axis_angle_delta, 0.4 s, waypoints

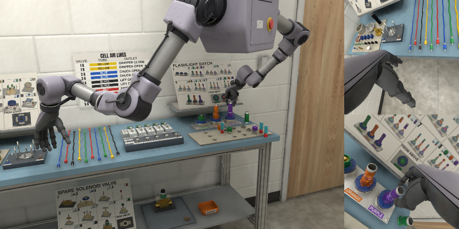R 293 -552 988, 1 -2 -100, 89 -46 1, 20, tips 15 22 124, 23 71 126, 5 43 74, -11 40 65, -27 38 60. L 491 450 1021, -37 -5 -93, -93 -7 37, 96, tips 15 12 123, 26 -105 124, 5 -106 125, -16 -106 122, -40 -102 103. Base. Camera -441 945 1402, 60 -75 -28, -79 -62 -3

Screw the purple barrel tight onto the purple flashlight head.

right position: 0.0 0.2 -0.2; rotation: 0.11 0.03 0.99 9.4; gripper: 2.1; thumb: 0.0 0.0 0.0; index: 0.0 0.1 0.0; middle: 0.0 0.0 0.0; ring: 0.0 0.0 0.0; little: 0.0 0.0 0.0
left position: 0.0 0.1 0.0; rotation: 0.83 -0.55 0.02 0.1
base: 0.0 0.0 0.0
